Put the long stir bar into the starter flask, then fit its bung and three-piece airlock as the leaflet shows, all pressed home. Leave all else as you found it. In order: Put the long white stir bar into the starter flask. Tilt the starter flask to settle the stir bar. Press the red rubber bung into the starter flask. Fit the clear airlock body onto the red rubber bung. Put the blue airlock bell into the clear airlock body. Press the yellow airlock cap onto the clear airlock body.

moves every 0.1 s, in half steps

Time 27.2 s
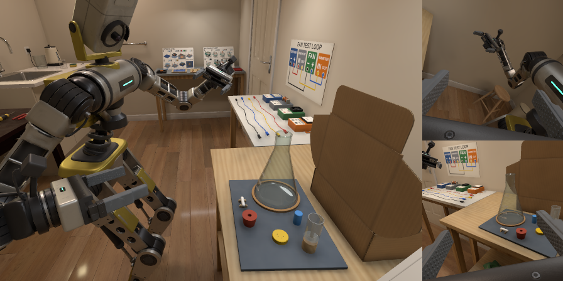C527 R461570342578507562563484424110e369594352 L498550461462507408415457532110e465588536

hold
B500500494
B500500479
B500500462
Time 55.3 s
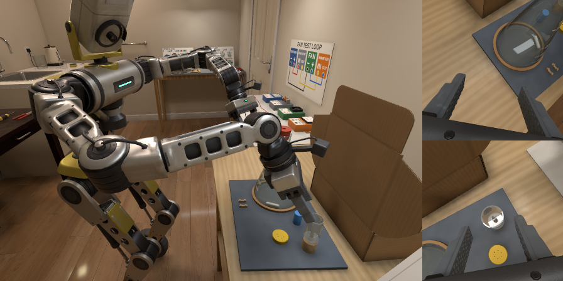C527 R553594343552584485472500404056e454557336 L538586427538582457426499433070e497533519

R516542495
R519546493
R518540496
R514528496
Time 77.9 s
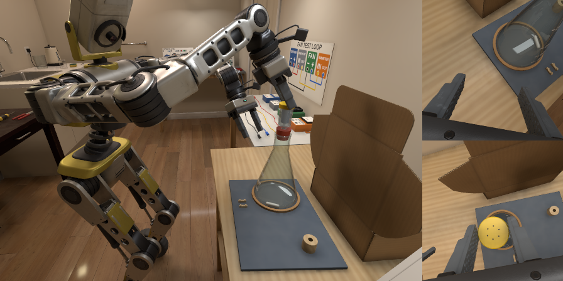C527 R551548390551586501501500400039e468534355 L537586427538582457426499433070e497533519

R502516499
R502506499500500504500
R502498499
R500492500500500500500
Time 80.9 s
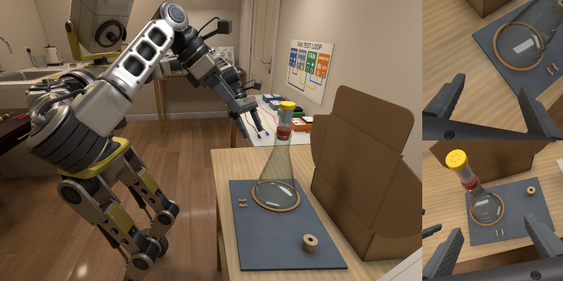C527 R513543377564577501501500400080e446540327 L538586427538582457426499433070e497533519

R483504492
hold
hold
hold
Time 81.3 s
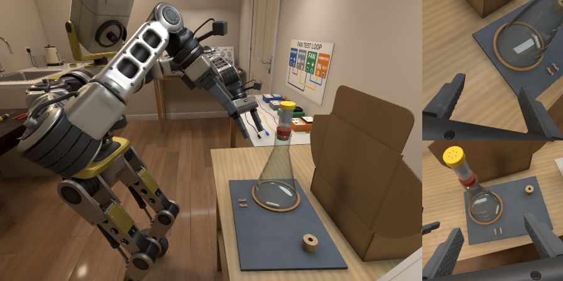C527 R512543376564577501501500400080e444541326 L538587427538582457426499433070e497533519

hold
hold
hold
hold
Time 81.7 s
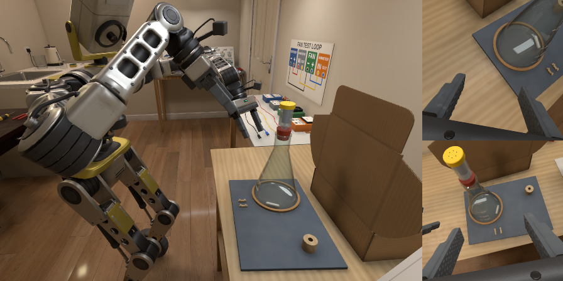C527 R512543376564577501501500400080e444541326 L538587427538582457426499433070e497533519

hold
hold
hold
hold
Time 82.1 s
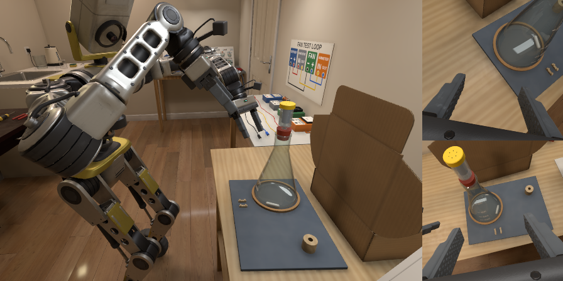C527 R512543376564577501501500400080e444541326 L538586427538582457426499433070e497533519

done
